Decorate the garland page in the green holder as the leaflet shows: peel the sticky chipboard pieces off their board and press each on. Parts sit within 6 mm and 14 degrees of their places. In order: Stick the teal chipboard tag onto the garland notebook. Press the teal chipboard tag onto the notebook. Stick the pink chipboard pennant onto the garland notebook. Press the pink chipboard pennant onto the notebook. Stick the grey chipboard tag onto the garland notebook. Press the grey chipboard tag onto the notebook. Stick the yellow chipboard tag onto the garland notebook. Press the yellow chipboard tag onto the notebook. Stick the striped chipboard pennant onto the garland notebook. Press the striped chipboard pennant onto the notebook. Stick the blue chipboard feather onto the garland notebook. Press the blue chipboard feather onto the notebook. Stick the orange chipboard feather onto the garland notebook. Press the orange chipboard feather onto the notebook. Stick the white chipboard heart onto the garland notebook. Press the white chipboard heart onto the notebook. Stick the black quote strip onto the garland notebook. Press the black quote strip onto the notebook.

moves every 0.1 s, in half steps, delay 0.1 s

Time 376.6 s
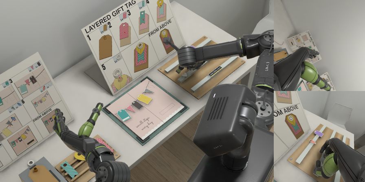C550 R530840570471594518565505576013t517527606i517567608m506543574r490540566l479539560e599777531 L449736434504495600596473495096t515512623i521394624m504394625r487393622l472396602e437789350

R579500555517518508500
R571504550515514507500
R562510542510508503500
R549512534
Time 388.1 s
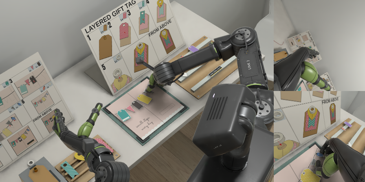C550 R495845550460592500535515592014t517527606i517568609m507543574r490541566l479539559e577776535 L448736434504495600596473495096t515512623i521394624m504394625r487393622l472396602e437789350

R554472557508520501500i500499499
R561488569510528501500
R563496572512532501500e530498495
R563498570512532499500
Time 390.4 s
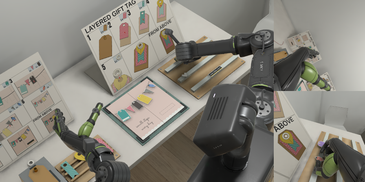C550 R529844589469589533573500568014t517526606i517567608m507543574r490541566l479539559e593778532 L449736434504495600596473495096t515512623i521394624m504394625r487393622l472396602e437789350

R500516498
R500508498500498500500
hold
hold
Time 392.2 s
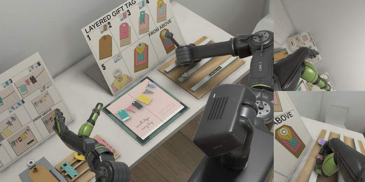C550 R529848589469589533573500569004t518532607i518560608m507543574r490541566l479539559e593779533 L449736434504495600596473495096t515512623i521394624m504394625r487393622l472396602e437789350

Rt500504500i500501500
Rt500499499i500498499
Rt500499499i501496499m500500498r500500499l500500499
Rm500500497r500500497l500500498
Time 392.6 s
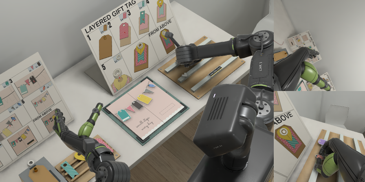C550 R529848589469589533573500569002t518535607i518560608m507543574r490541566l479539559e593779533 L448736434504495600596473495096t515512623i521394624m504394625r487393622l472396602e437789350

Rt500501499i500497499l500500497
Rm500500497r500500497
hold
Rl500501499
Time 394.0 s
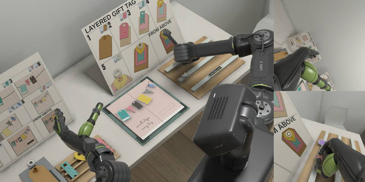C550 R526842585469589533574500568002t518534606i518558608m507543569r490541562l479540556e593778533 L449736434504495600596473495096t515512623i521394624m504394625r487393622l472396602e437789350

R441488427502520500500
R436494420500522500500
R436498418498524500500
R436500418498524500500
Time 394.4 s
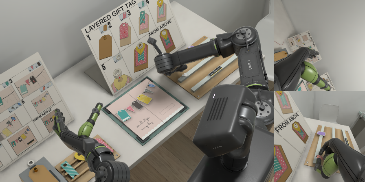C550 R512840569474589538583500556002t518534606i518558608m507543569r490541562l479540556e578776535 L448736434504495600596473495096t515512623i521394624m504394625r487393622l472396602e437789351

R436498420500524500500
R436498418500524500500e396486480
R436498418500524500500e389466468
R434496420500524500500e390466458
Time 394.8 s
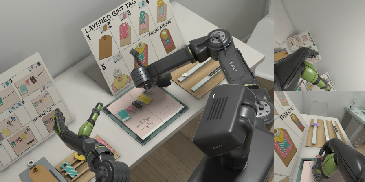C550 R498840551482589542592500540002t518534606i518558608m507543569r490541562l479540556e556775532 L448736434504495600596473495096t515512623i521394624m504394625r487393622l472396602e437789350

R436498420498524500500e391474448
R436498420498524500500e396478439
R436498422500522500500e406494437
R439502423500520500500e420508437
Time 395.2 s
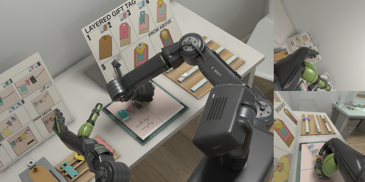C550 R483840534490589545598500522002t518534606i518558608m507543569r490541562l479540556e532769522 L448736434504495600596473495096t515512623i521394624m504394625r487393622l472396602e437789350

R445510431498514500500e434516442
R454514440498508500500e444508443
R465514453
R475510466
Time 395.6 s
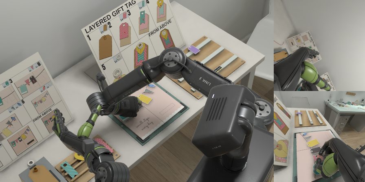C550 R471843519495589545599500512002t518534606i518558608m507543569r490541562l479540556e516771508 L448736434504495600596473495096t515512623i521394624m504394625r487393622l472396602e437789350

R488506483
hold
R502500502
hold
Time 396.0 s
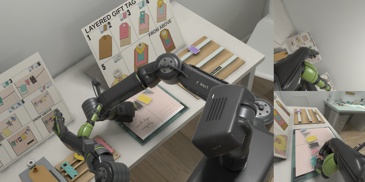C550 R469844516495589545599500512002t518534606i518558608m507543569r490541562l479540556e512773504 L448736434504495600596473495096t515512623i521394624m504394625r487393622l472396602e437789350

hold
R500506498
R498514496
R498516498
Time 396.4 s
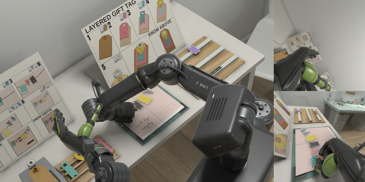C550 R468846516495589545599500513002t518534606i518558608m507543569r490541562l479540556e512773504 L448736434504495600596473495096t515512623i521394624m504394625r487393622l472396602e437789350

R500512500
R502506500
Rt499500500
hold
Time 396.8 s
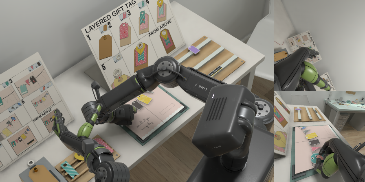C550 R468848516495589545599500513002t518533606i518558608m507543569r490541562l479540556e511775503 L448736434504495600596473495096t515512623i521394624m504394625r487393622l472396602e437789350

hold
hold
hold
R504500504
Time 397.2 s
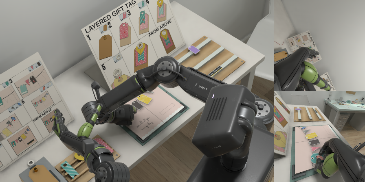C550 R468848516494589545599500513002t517533606i518558608m507543569r490541562l479540556e511775503 L448736434504495600596473495096t515512623i521394624m504394625r487393622l472396602e437789350

hold
hold
hold
Ri500499499
Ri500499500
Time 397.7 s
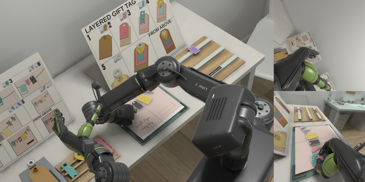C550 R468848516494589545599500513002t517533606i518558608m507543569r490541562l479540556e511776503 L448736434504495600596473495096t515512623i521394624m504394625r487393622l472396602e437789350

Rt500498500i500502500
Rt500495500i500504500
Rt500495501i499506500
Rt500498500i499505500m500500502r500500502l500500502
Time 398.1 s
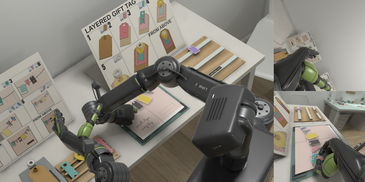C550 R468848516495589545599500513007t517530606i518561608m507543569r490541562l479540556e511776503 L448736434504495600596473495096t515512623i521394624m504394625r487393622l472396602e437789350

Rm500500504
hold
Ri500501500m500501503r500500502l500500501
hold
R504496500r500500502l500499501
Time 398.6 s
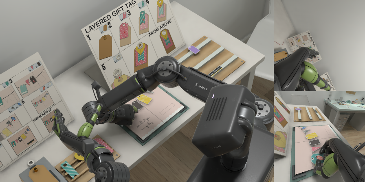C550 R468848516494589545599500513010t517529606i518565608m507543574r490541564l478540558e511776503 L448736434504495600596473495096t515512623i521394624m504394625r487393622l472396602e437789350

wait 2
R502498502l501500501
hold
R500492500500500502500
R496482498497500506500
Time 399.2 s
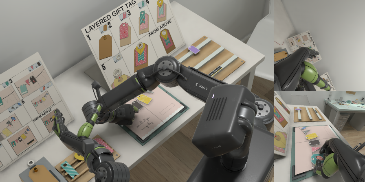C550 R468848516494589545599500513011t517529606i518565608m507544574r490541566l479539559e511775503 L448736434504495600596473495096t515512623i521394624m504394625r487393622l472396602e437789350

R488478497491500513500
R478488496486500519500
R476504496484498520500
R486516499491498513500
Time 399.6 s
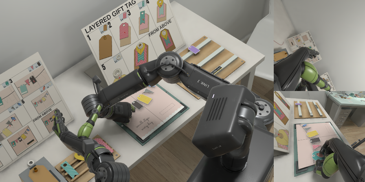C550 R464845515484591538599512512011t517529606i518565608m507544574r490541566l479539559e513773505 L448736434504495600596473495096t515512623i521394624m504394625r487393622l472396602e437789350

R498518500496500504500
R502510500
hold
Ri499501502
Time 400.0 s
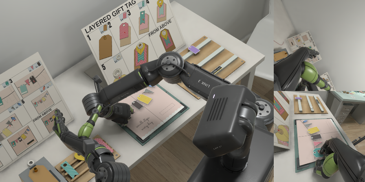C550 R462848515481592536598515512010t517529606i518564606m507544574r490541566l479539559e513774506 L449736434504495600596473495096t515512623i521394624m504394625r487393622l472396602e437789350

hold
R506498501t500494501i498508503
R513482509i498509503
R530468521500498500500t500496500i498510503
R554462537502494500500i500503500
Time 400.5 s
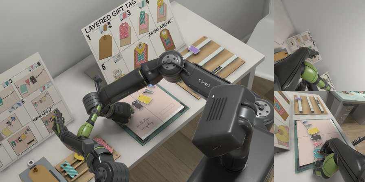C550 R463846515481592535598515512018t517524607i517570608m507544574r490541566l479539559e515773507 L448736434504495600596473495096t515512623i521394624m504394625r487393622l472396602e437789350

R571470550502488498500i501499499
R580484557502480496500i501497499
R584492562503474494500i500498499
R584498562505474493500
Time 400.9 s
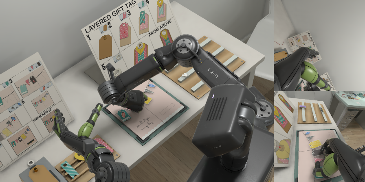C550 R477840525479592534597514522019t517523607i517572608m507544574r490541566l479539559e528765519 L448736434504495600596473495096t515512623i521394624m504394625r487393622l472396602e437789350

R584498560505474493500e580480539
R584498560505472493500
R584498560505472493500
R584498562505472493500e607512532
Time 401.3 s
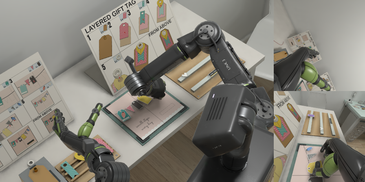C550 R495840539476591533590508543019t517523607i517571608m507544574r490541566l479539559e548761528 L448736434504495600596473495096t515512623i521394624m504394625r487393622l472396602e437789350

R584498560506472495500e621530529
R584500558508474495500e626544520
R580502557508478497500e619542507
R571508554506484497500e608542498
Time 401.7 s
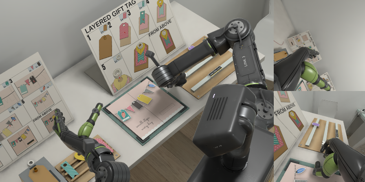C550 R514840552473591531579503561019t517523607i517571608m507544574r490541566l479539559e574767534 L448736434504495600596473495096t515512623i521394624m504394625r487393622l472396602e437789350

R560510545504490498500e584536492
R547512534502496500500
R530510521
R515504509
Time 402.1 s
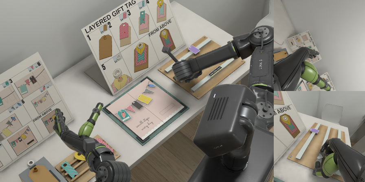C550 R528843563471591531573500568019t517523607i517571608m507544574r490541566l479539559e593774532 L449736434504495600596473495096t515512623i521394624m504394625r487393622l472396602e437789350

hold
hold
hold
hold
R500498496
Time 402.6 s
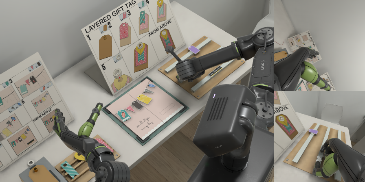C550 R529844564471591531574500568019t517523607i517571608m507544574r490541566l479539559e595775532 L448736434504495600596473495096t515512623i521394624m504394625r487393622l472396602e437789350

R498498496
hold
hold
hold
R500506498
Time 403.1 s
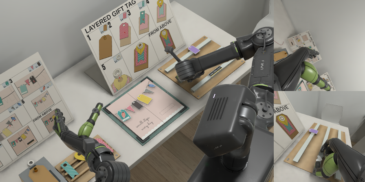C550 R529844564471591531574500568019t517523607i517571608m507544574r490541566l479539559e595775532 L448736434504495600596473495096t515512623i521394624m504394625r487393622l472396602e437789350

R500516498
R500520500e494512503
R500516500e498516502
R502508498500502500500e496508500
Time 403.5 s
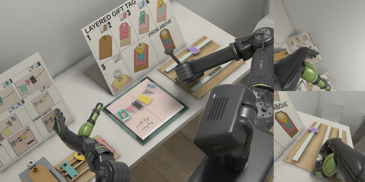C550 R529847564471591531574500568019t517523607i517571608m507544574r490541566l479539559e594776532 L448736434504495600596473495096t515512623i521394624m504394625r487393622l472396602e437789350

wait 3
Rt499499500
R502500500i500500501
Rt498499500
R500498498
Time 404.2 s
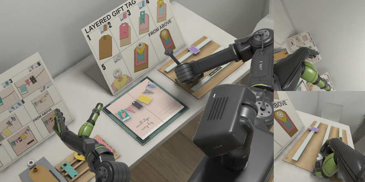C550 R529848564472591531574500567019t517523606i517570607m507544574r490541566l479539559e594777532 L448736434504495600596473495096t515512623i521394624m504394625r487393622l472396602e437789350

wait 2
Rt500504500i500495500
Rt501504500
Rt501504500i501495500
Rt501503500i501495500
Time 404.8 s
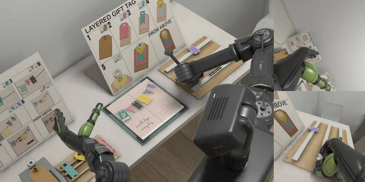C550 R529848564472591531574500567014t517526606i517566608m507544574r490541566l479539559e593777532 L448736434504495600596473495096t515512623i521394624m504394625r487393622l472396602e437789350

Ri500495500
Rt500502500i500498500
Rt500503500i500501500
Rt500504500
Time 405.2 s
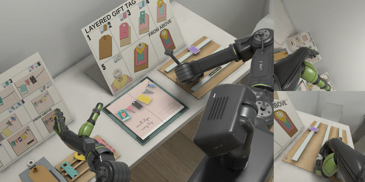C550 R529848564472591531574500567009t518529606i518563608m507544574r490541566l479539559e594777532 L449736434504495600596473495096t515512623i521394624m504394625r487393622l472396602e437789350

Rt500504500
Rt500501500
Ri500497499m500500499r500500499l500500499
Rt500501499i500496499m500500497r500500497l500500497
hold
Rm500500497r499500497l500500498
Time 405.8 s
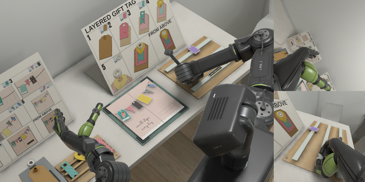C550 R529848564472591531574500567008t517531606i518563608m507544573r491541565l479540558e593777532 L449736434504495600596473495096t515512623i521394624m504394625r487393622l472396602e437789350

Rt500503499m500500497r499500497l500500498
Rm500500497l500500498
Rm500500497r500501498l500501498
Rt500502499
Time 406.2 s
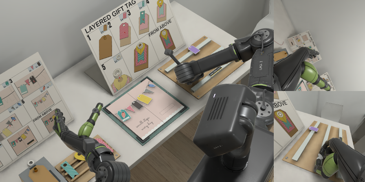C550 R529848564472591531574500567008t517531606i518563608m507544568r490541560l478540555e593777532 L449736434504495600596473495096t515512623i521394624m504394625r487393622l472396602e437789350

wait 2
R500496498m500500501
R500492498
R502486498
R500482498
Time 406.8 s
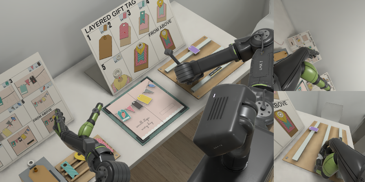C550 R529847564472591531574500567008t517531606i518563608m507544568r490541560l478541554e594777532 L448736434504495600596473495096t515512623i521394624m504394625r487393622l472396602e437789350

R493476493
R482470484
R465474471500498500500
R450482460
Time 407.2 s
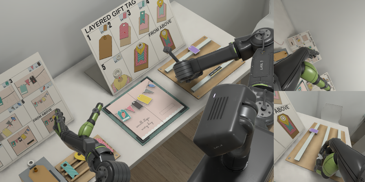C550 R527843562471591531574500567008t517531606i518563608m507544568r490541560l478541554e593776533 L449736434504495600596473495096t515512623i521394624m504394625r487393622l472396602e437789350

R439490449500496500500
R432496444500496500500e422488507
R430498442500496500500e412488502
R428498442500496500500
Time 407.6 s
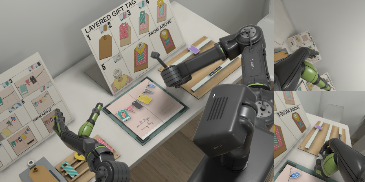C550 R514841552471591530572500569008t517531606i518563608m507544568r490541560l478541554e579773534 L448736434504495600596473495096t515512623i521394624m504394625r487393622l472396602e437789350

R430498442500494500500
R430500444500494500500
R430500444500496500500
R435502446500496500500
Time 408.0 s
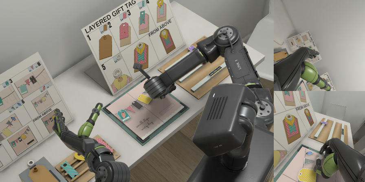C550 R498841540470591529570500572008t517531606i518563608m507544568r490541560l478541554e560773533 L448736434504495600596473495096t515512623i521394624m504394625r487393622l472396602e437789350

R443506453
R452510460500498502500
R463514469
R474514478
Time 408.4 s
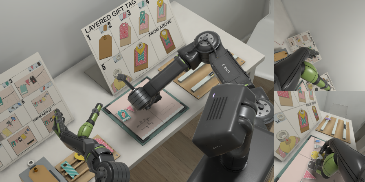C550 R484843530469591529568500573008t517531606i518563608m507544568r490541560l478541554e544775529 L448736434504495600596473495096t515512623i521394624m504394625r487393622l472396602e437789350

R487508487
hold
hold
hold
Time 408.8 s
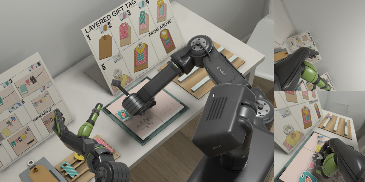C550 R480845527469591529568500573008t517531606i518563608m507544568r490541560l478541554e540777527 L448736434504495600596473495096t515512623i521394624m504394625r487393622l472396602e437789350

hold
hold
R502498502
hold
hold
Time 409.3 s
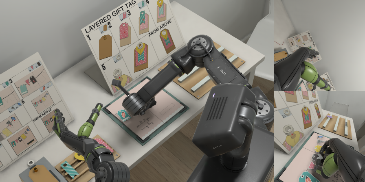C550 R480845527469590529568500573008t517531606i518563608m507544568r490541560l478541554e540776527 L448736434504495600596473495096t515512623i521394624m504394625r487393622l472396602e437789350

hold
R504506500500502500500
R506514499
R506518499500502500500
R504514500
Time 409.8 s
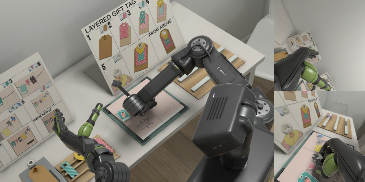C550 R481847527469591529569500572008t517531606i518563608m507544568r490541560l478541554e540777527 L448736434504495600596473495096t515512623i521394624m504394625r487393622l472396602e437789350

R502508500
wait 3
Rt500501500i500499500
Rt500500501i500499500
Rt500498500i500502500
Rt500495500i500505500
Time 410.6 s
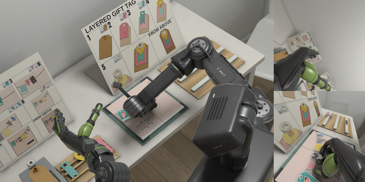C550 R481849527469590529569500572008t517531606i518563608m507544568r490541560l478541554e539779527 L448736434504495600596473495096t515512623i521394624m504394625r487393622l472396602e437789350

Ri499505500
hold
Rt500498500
Ri500501500
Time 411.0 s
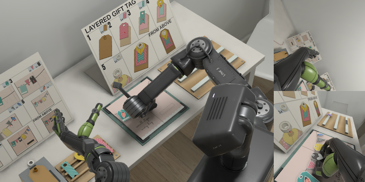C550 R481849527469591529569500572015t518526606i517568607m507544568r490541560l478541554e539779527 L448736434504495600596473495096t515512623i521394624m504394625r487393622l472396602e437789350

R502496500
Ri500501500
Rm500500501r500500501l500500501
Rm500500503r500500502l500500502
Rm500500504
Rm499500504r500500502l500500502
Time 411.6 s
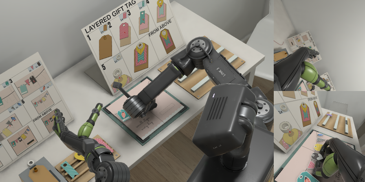C550 R481849527469591529569500572016t518525606i517569607m507544570r490541561l478541556e539779527 L448736434504495600596473495096t515512623i521394624m504394625r487393622l472396602e437789350

Rm499500503r500500502
R500490498498500500500r500500502l500500502
R497480494494500503500r500500502
R493478487486498505500m500500501r500500502
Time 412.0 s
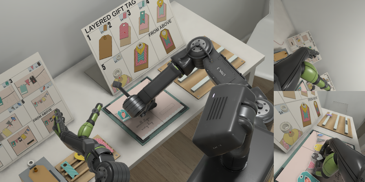C550 R481847527469591528569501572016t518525606i517569607m506544573r490541564l478541558e540778527 L448736434504495600596473495096t515512623i521394624m504394625r487393622l472396602e437789350

R486490477479496510500l501499501
R488504479479498510500r500499501e508498503
R495518488488498505500r500499501
R500518498l500499501
